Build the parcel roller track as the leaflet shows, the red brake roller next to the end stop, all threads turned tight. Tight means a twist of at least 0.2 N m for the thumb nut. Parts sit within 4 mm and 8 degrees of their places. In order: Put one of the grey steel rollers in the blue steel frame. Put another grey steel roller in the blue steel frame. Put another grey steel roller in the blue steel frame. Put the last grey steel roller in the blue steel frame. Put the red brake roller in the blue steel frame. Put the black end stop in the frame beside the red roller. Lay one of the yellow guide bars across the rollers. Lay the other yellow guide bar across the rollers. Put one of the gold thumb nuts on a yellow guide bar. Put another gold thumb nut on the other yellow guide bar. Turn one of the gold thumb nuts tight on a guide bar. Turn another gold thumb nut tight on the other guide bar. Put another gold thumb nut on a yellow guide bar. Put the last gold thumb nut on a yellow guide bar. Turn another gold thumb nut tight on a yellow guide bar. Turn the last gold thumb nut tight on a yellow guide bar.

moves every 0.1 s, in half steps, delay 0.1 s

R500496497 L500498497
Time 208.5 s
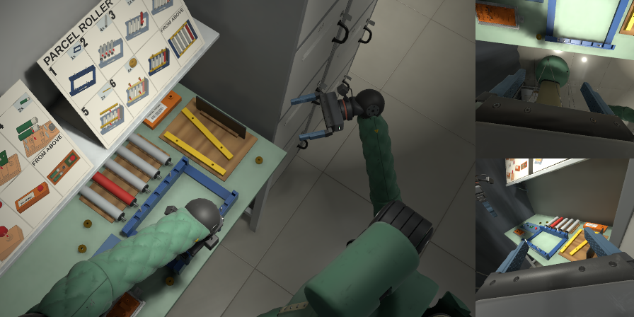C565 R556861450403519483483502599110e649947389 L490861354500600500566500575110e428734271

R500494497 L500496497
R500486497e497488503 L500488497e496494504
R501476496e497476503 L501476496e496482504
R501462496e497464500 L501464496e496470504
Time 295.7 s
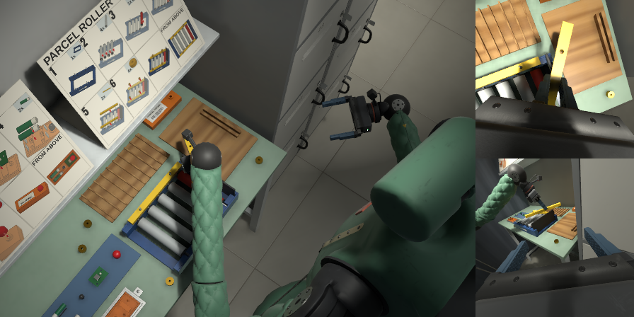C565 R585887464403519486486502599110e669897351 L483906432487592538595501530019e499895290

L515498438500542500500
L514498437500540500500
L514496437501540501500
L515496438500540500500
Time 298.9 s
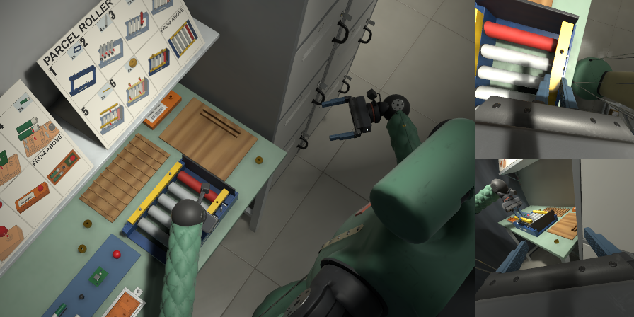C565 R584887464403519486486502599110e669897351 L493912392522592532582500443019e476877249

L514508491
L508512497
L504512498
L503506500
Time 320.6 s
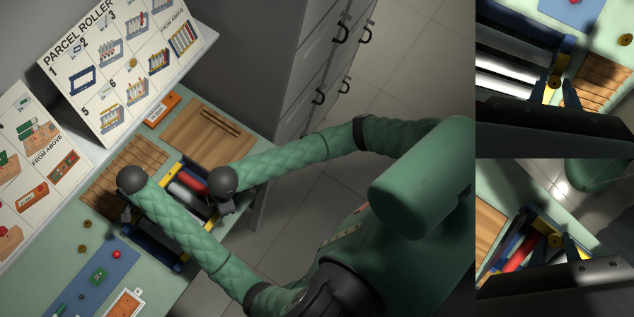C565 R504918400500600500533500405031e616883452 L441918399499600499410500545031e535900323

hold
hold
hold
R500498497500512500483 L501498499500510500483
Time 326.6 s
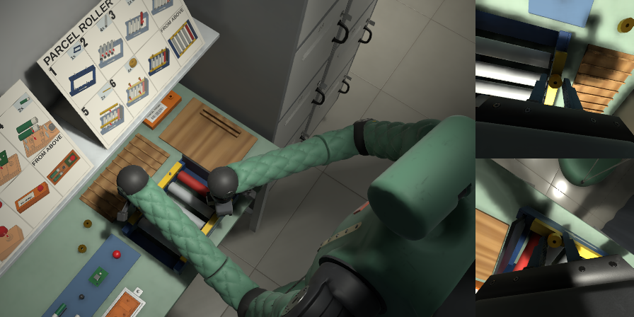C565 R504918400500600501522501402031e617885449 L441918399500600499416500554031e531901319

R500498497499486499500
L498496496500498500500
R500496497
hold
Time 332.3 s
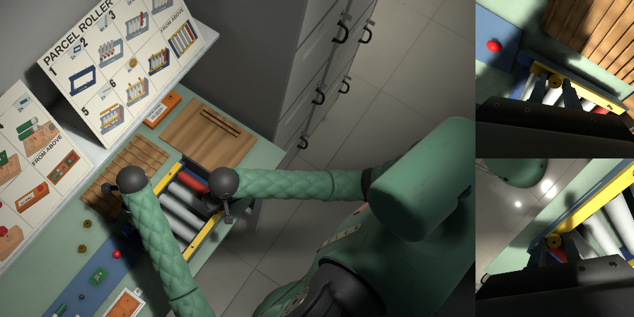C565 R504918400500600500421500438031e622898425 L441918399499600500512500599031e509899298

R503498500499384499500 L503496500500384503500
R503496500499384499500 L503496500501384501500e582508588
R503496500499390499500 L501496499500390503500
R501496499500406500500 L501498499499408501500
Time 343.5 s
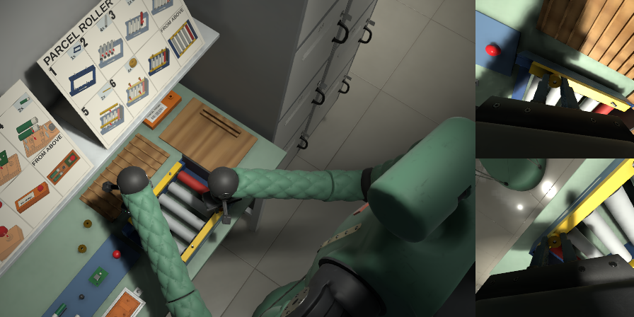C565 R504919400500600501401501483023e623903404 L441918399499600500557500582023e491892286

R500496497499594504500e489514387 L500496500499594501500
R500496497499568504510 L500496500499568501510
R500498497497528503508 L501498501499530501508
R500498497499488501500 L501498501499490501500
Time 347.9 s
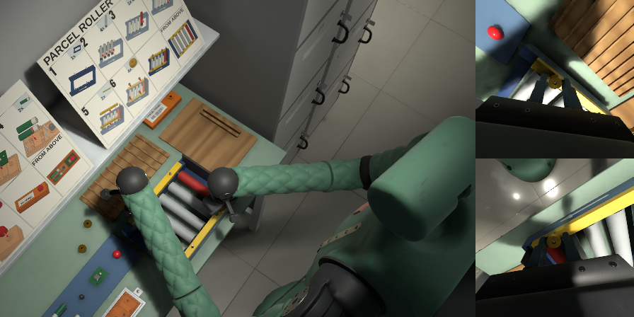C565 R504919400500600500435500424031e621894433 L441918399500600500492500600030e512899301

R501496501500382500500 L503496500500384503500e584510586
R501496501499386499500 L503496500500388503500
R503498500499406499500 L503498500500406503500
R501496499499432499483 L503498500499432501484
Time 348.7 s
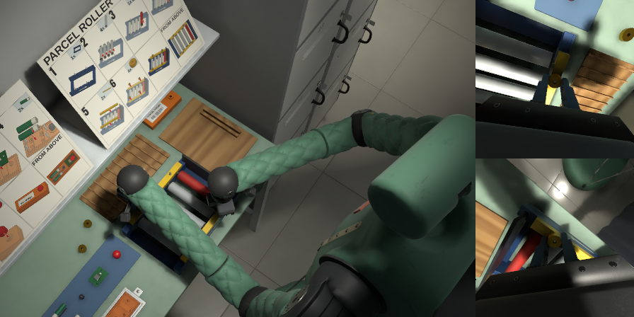C565 R504919400501600500520500402024e616884452 L441918399500600499417500555024e529901316

R500498497499614501500 L500496497500614500500e403492420
R503498497500618500500 L500496497500620500500
R501500496500620500500 L500498497500620500500
R501500496499620501500 L499498499499620499500
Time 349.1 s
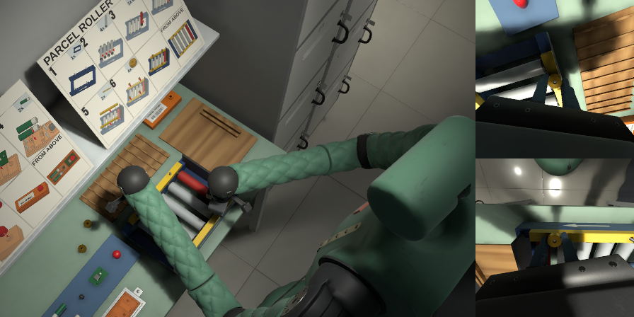C565 R504919400500600500447500415025e621895432 L441918399499600499478500598024e511899299

R501500496499620501500e511544375 L500498500499620499500
R501500496499620501500 L501496499499620499500
R500500497499614501500 L501496499499614499500
R500500497500600503500e496524383 L501496499499600499500
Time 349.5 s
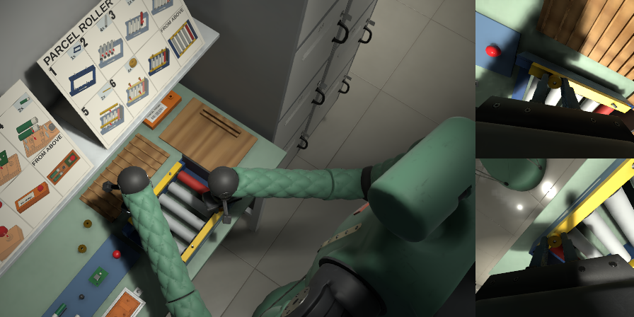C565 R504919400500600500402500482025e624903406 L441919399498600500557501582024e492892286

R500500497501564501500 L501496499499564499500
L501496499499528499500
hold
hold
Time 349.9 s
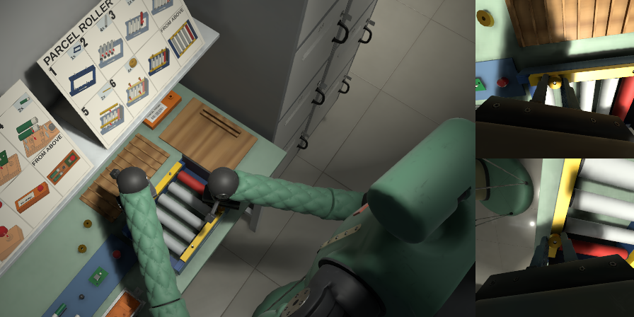C565 R504919400500600501402500518024e623904397 L441919399500600500583500556025e485889283

hold
R500500500499532501500 L501496499499530501500
R500500500500556503500 L501496499499556501500
R501500499500548503500 L501496499500548500500
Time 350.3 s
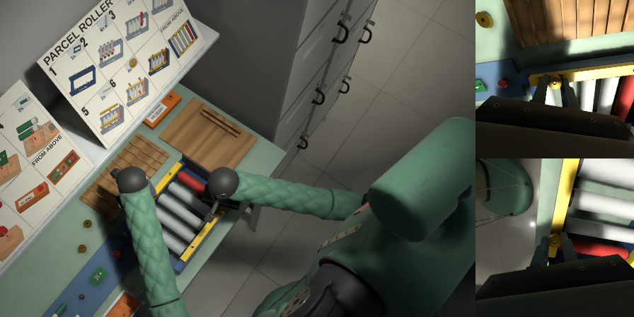C565 R504919400500600500403500524025e623905394 L441919399499600500586500551025e484888283

hold
L501496499
hold
hold
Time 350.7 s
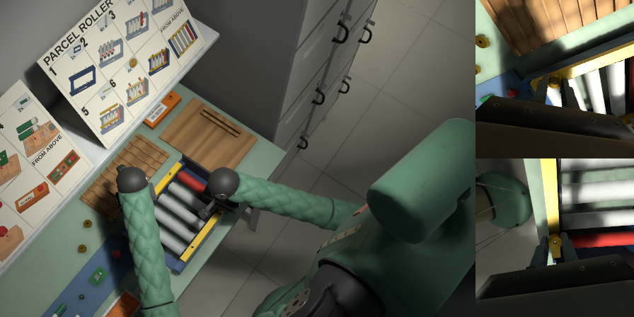C565 R504919400499600501410499544025e623905386 L441919399500600500595500532024e480886281

R501500501500500500511 L501496499499500501512
hold
hold
hold
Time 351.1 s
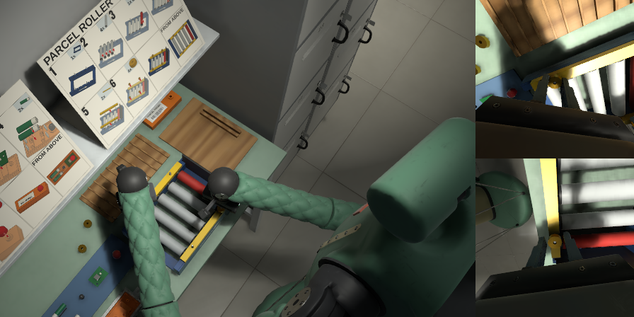C565 R504919400499600500410499543036e623905386 L441919399500600500595500532036e479885280

R503490500500502503500e495498509 L501490501502500504500
R500478500502502510500 L502476504508500510500
R497460500502500518500 L483462501513498512504
R497442500503500527500 L452456494516494515500
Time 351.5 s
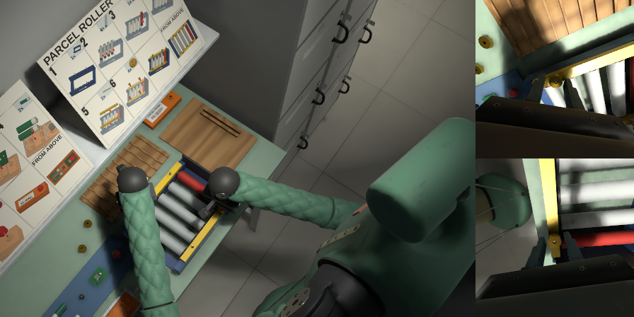C565 R503918400497600501410497544036e623905387 L440917399497600502595502532036e479885280

R494426500503500532500 L419462486513488512500
R494418500503500530500e510500504 L397478480507480507500
R496424502503500524500e499500507 L387492476504476501500
R497442503502500515500e489500506 L387502479501476499500
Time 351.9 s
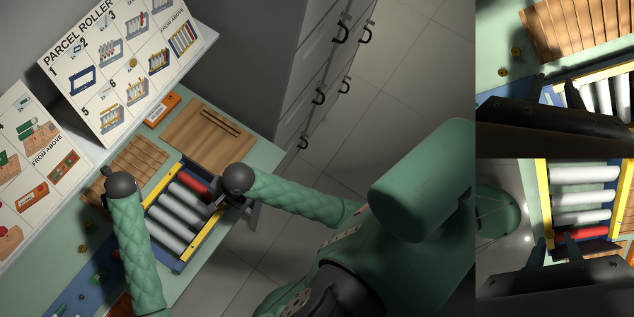C565 R502902400475597503413476544036e628905387 L423910396489599510590506543040e475882276

R500462500500500508500 L396512478500478497500
R503480500 L415524480498482496500
L444540484495488493500
L470550489491496489500
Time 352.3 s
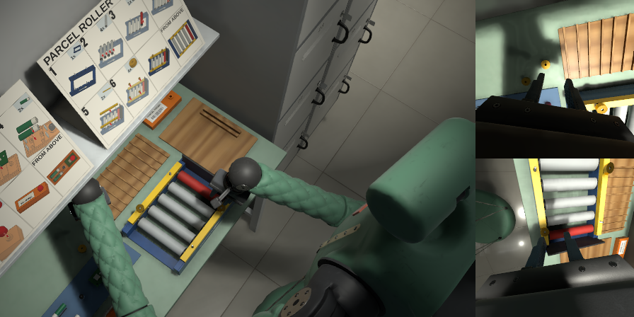C565 R501896400470595504415472544036e627905387 L402914392491599508584503555040e470879280

R503498500 L487554494489500488500
L497546497491500489500
L503534497494500492500
L504514498
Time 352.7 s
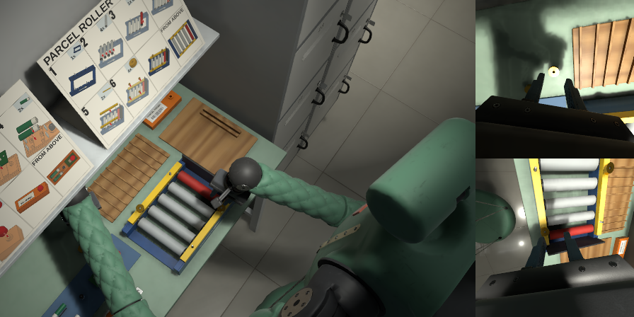C565 R501896400470595504415472544036e627905387 L399924391498600502583500555040e469879284

hold
hold
hold
hold
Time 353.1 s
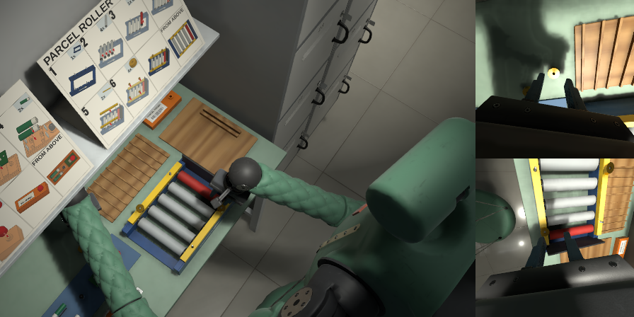C565 R501896400470595504415472544036e627905386 L399927391500600501583499555040e469879285

hold
R504496504 L503496503
hold
hold
hold
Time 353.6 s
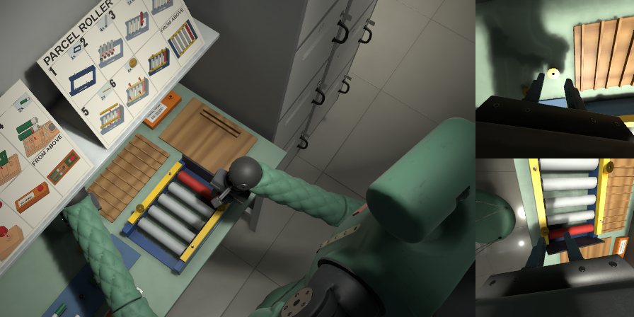C565 R502895401470595504415472544036e627905387 L399927391500600501583499555040e469879285

L500508500
L499518501
L499528501
L497528503
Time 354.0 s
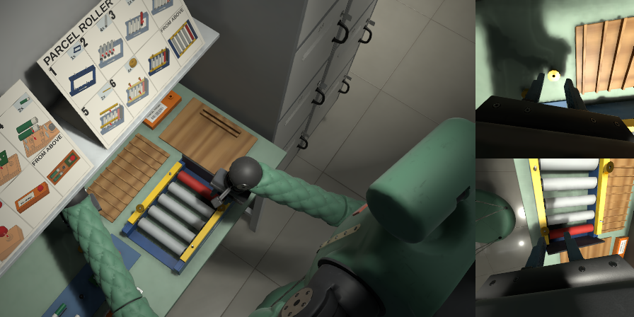C565 R502895401470595504415472544036e627905387 L399930391500600501583499555040e470879286

R503498500 L499528501
L501520501
L503510500
hold
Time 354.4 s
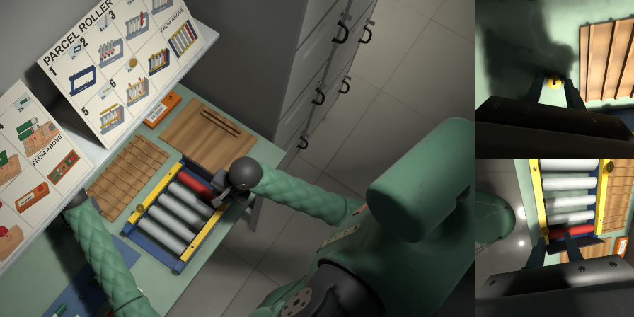C565 R502895400470595504415472544036e627905387 L398935391500600501583499555040e470880286

hold
L503496500497500500474
hold
L503496500500500500500
hold
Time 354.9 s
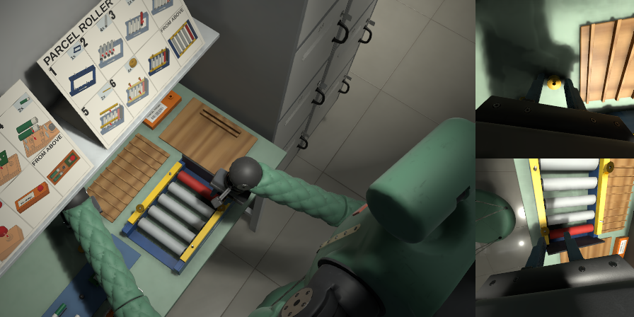C565 R502895400470595504415472544036e627905387 L398935391500600500583500555025e470880287

hold
hold
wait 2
L501478501
L506458503
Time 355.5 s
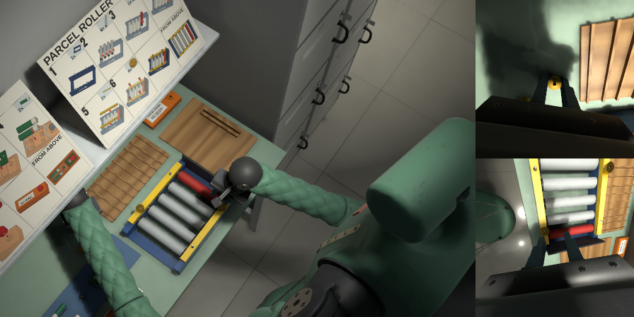C565 R502895400470595504415472544036e627905387 L398935391500600500583500555025e470879287

L520438513500502500500
L539434525500506500500
L560440541502518504500
L575458551503530506500
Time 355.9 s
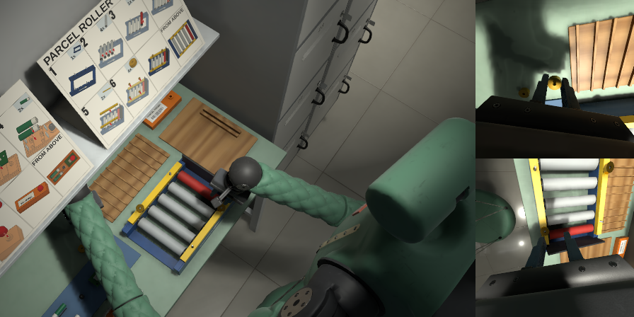C565 R502895400470595504415472544036e627905387 L403924395499600501585500553025e470879287

L584474557504534504500
L588478561504532504500
L591482561504530504500
L591482561504532504500
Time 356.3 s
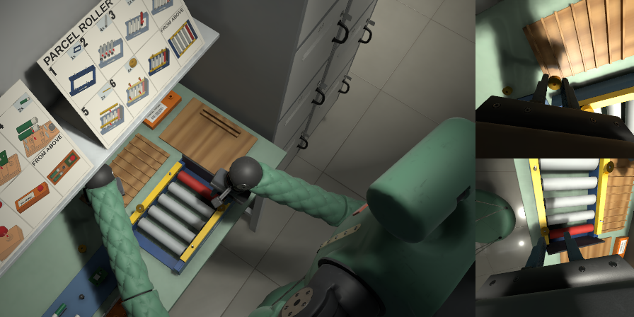C565 R502895401470595504415472544036e627905387 L420919406496600504595502532025e472881289

L592482562503532503500
L592480562503532503500
L591482561503530503500
L594482560503532503500
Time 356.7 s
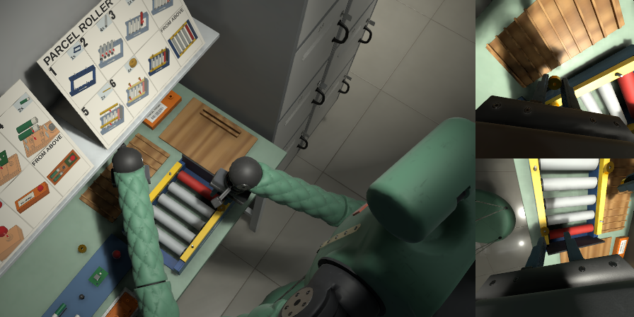C565 R502895400470595504415472544036e627905387 L439915419495600507599504510025e474882295

L591484561503534503500
L583486554503532503500
L569490546501526501500
L553494534500518500500
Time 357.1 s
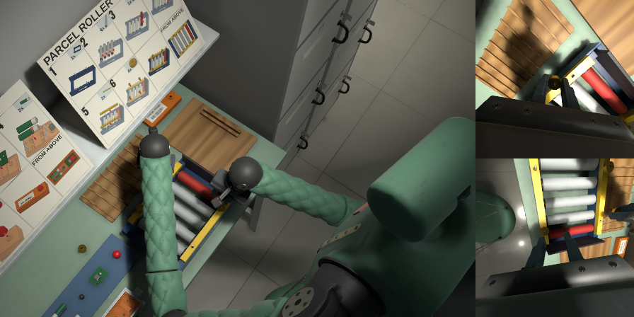C565 R502895401470595504415472544036e627905387 L457913430495599510599506487025e476883303

L535502521494510497500
L526508510493504496500
L514506505494500497500
hold
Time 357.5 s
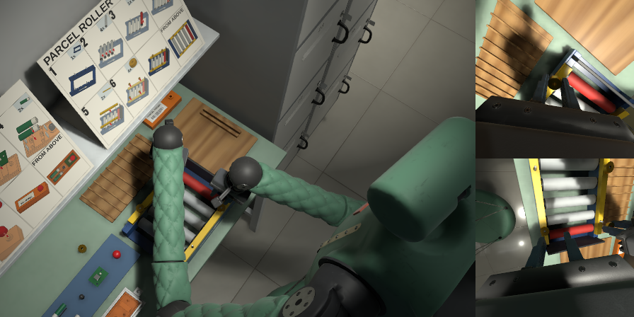C565 R502895401470595504415472544036e627905387 L463914434497600508598504481025e477883307

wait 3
L503498500
L501498499
hold
L501498499
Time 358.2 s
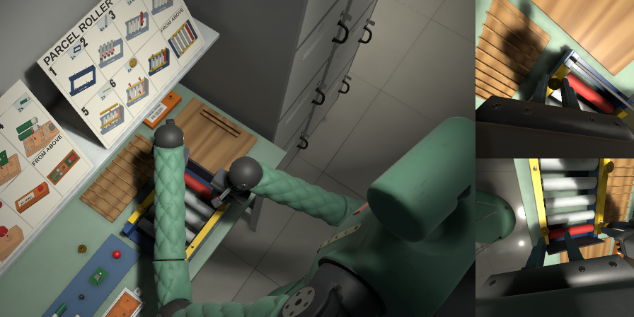C565 R502895401470595504415472544036e627905387 L463914434497600507598504481025e477883307

hold
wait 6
L501498487496500499500
L499498475491500498500
L499500472490500496500
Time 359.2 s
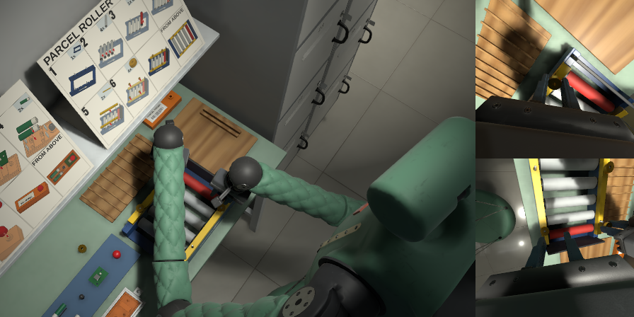C565 R502895401470595504415472544036e627905387 L463915432498600504598503481025e477883306

L500502482
L501506490496500499500
L503508497
L503510500
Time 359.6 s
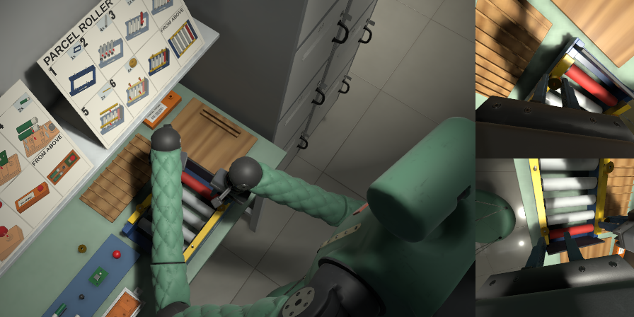C565 R502895400470595504415472544036e627905387 L462916429500600501598501481025e476882305

L504514501
hold
hold
hold
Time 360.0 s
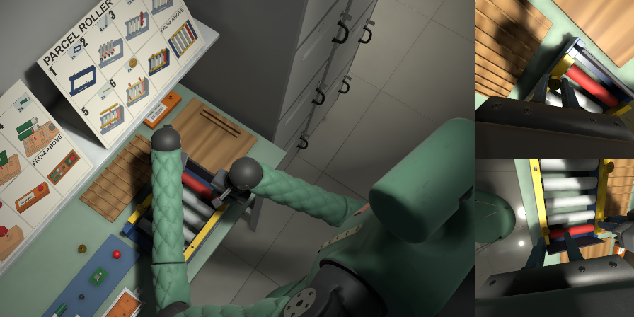C565 R502895400470595504415472544036e627905387 L462916429499600501598501481025e476882306

L505500507504500501500
L504488514506500503500
L507486525507500504500
L509486532507500504500
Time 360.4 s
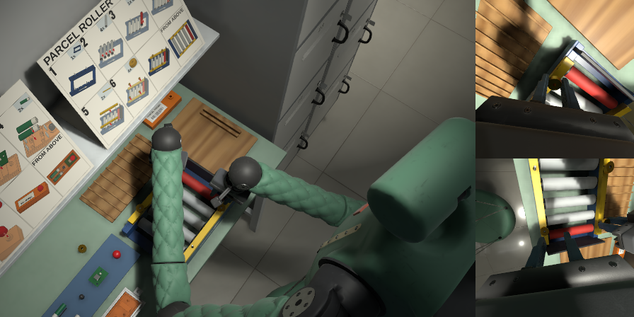C565 R501896401470595504415472544036e627905387 L462915432498600504598503481025e477883307

L510494522
hold
hold
hold
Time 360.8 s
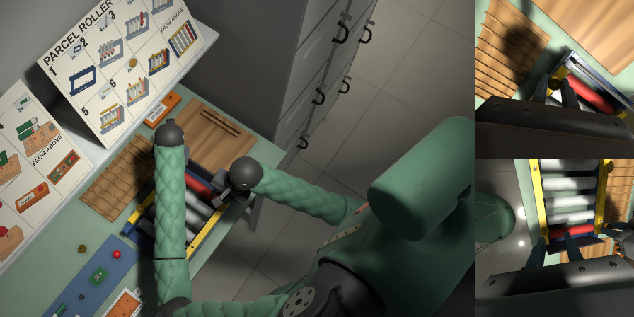C565 R502895401470595504415472544036e627905387 L464915435497600506598504481025e477883308

L500496500
hold
hold
hold
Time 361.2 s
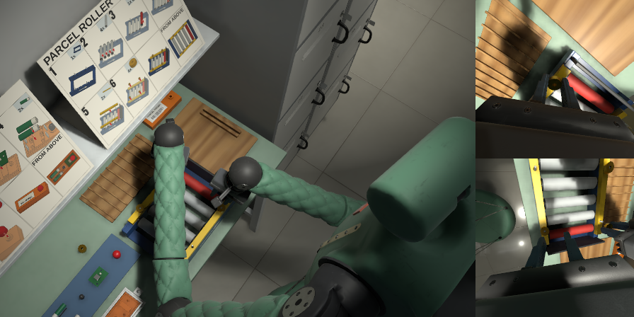C565 R502895401470595504415472544036e627905387 L463915435497600506598504481025e477882308

hold
L501498487494500500500
L499500475490500499500
L499500472490500496500
L499502477490500496500
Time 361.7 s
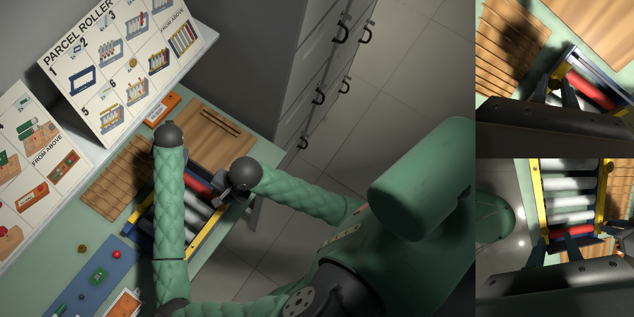C565 R502895401470595504415472544036e627905387 L463915431498600501598502481025e476882307

L501506487
L503510497
L503512500
L503514500
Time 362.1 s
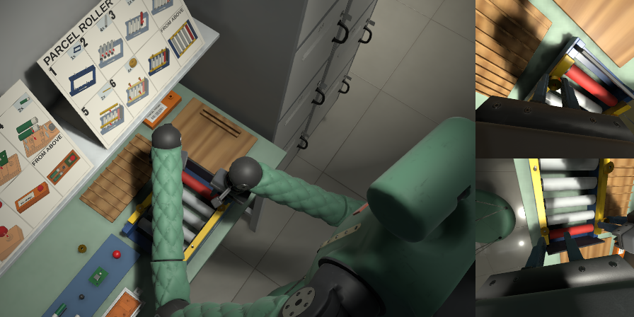C565 R502895400470595504415472544036e627905387 L462916429499600498598501481025e476882307

hold
hold
hold
hold
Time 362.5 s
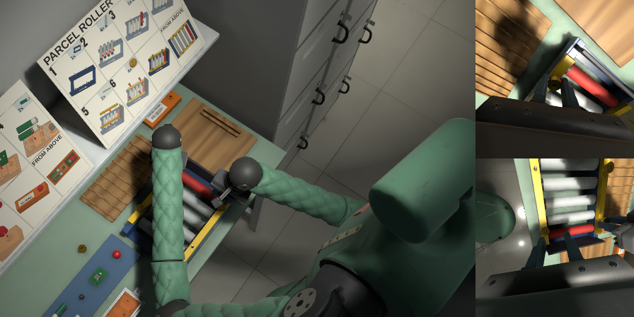C565 R502896400470595504415472544036e627905387 L462917429499600498598501481025e476882307

L503500508501500501500
L505490515503500503500
L507486525504500504500
L509486535506502505500
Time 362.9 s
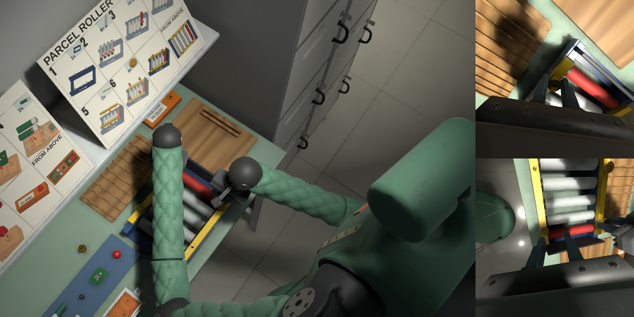C565 R501896401470595504415472544036e627905387 L463916432498600499598502481024e476882309

L508494524
L506496508501500501500
hold
hold
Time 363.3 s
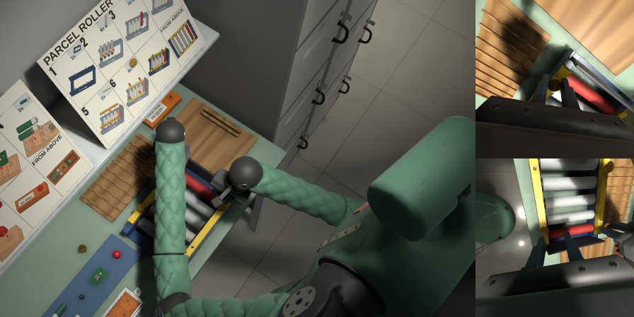C565 R502895401470595504415472544036e627905387 L463916435496600501598504481024e477882311

hold
hold
hold
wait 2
L501496490504500496500
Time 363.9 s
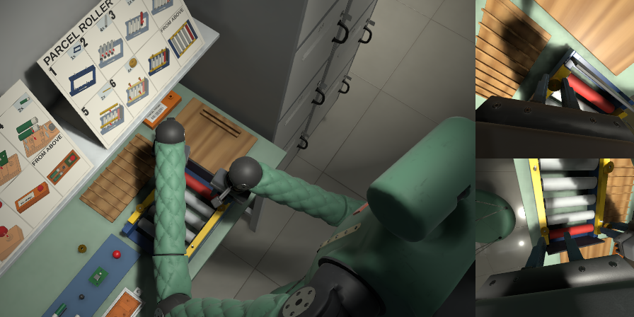C565 R502895401470595504415472544036e627905387 L463916435496600501598504481024e477882311

L499496480505500491500
L500498476507500490500
L499498480505500491500
L501504487
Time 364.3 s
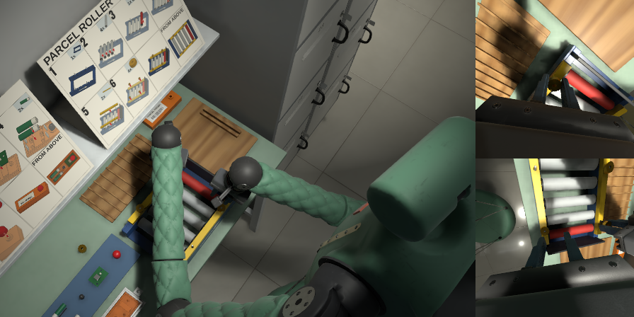C565 R502895401470595504415472544036e627905387 L463916432501600504598500481024e477883307

L501510496501500499500
L503512500
L503510500
L503506500
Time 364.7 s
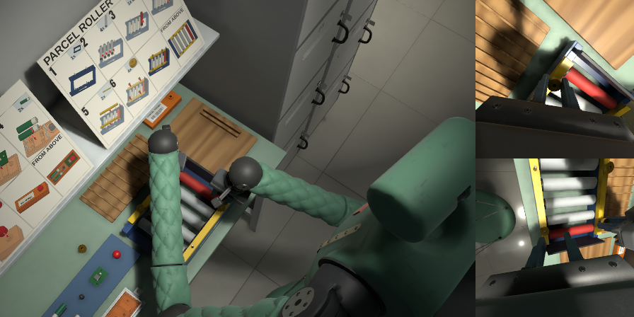C565 R502895401470595504415472544036e627905387 L463918430504600505598498481024e478883304

hold
hold
L504498501500500500513
hold
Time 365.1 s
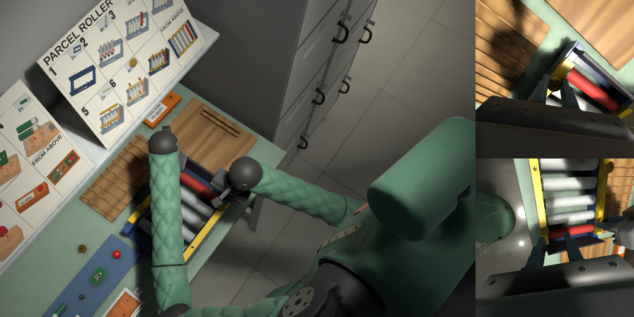C565 R502895400470595504415472544036e627905387 L463919431503600505598498481031e478884304

L503498500
hold
L501486501503500503500
L500466503510500507500
L490450493518492510504
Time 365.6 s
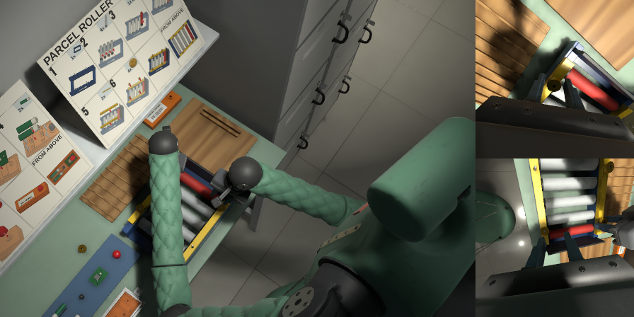C565 R502896401470595504415472544036e627905387 L463917431502600507598499481036e477884303

L472442477523480513500
L451452459520464510500
L433472440516446503500
L420490428510436498500
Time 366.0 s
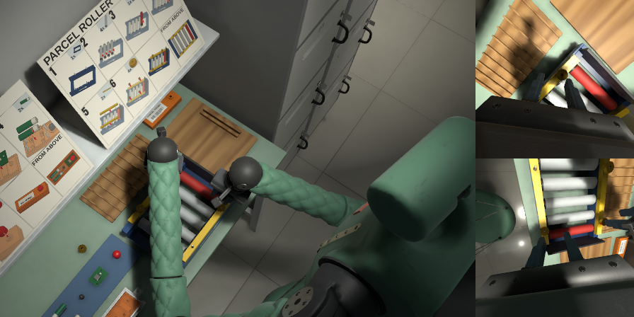C565 R502895400470595504415472544036e627905387 L455907425492598520600508499040e479885292

L418498423507432495500
L418496423505432494500
L418498423505432494500e533516473
L418498423505434494500
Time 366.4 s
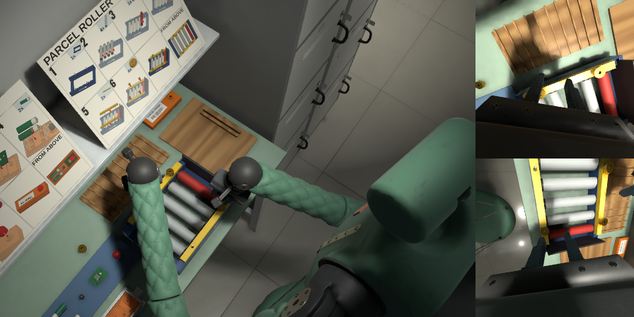C565 R502895400470595504415472544036e627905387 L440907411487597521591503541040e483888284

L418498421505432494500
L418498418505432494500
L418496421505432494500
L421498423504434493500
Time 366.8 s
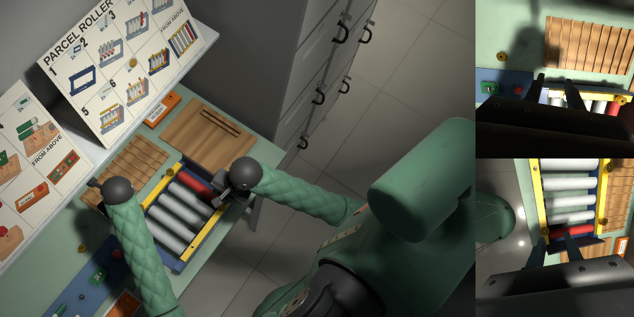C565 R502895400470595504415472544036e627905387 L420907393483597517557496582040e490891279

L420496422504432493500
L425502424502434491500
L434508432502436491500
L451522447498450490500
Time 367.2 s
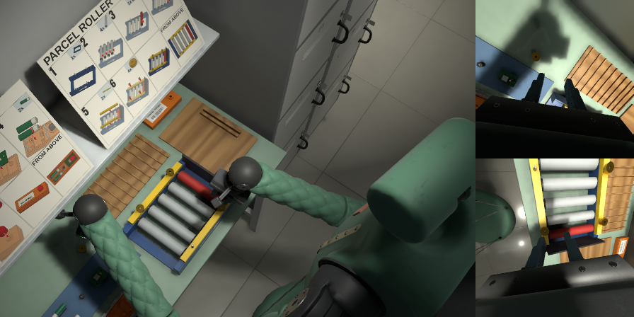C565 R502895400470595504415472544036e627905387 L403908377482598511513491599040e493892281

L471538466492474488500
L486552479491490483500
L500558492491498483500
L504558496491500483500
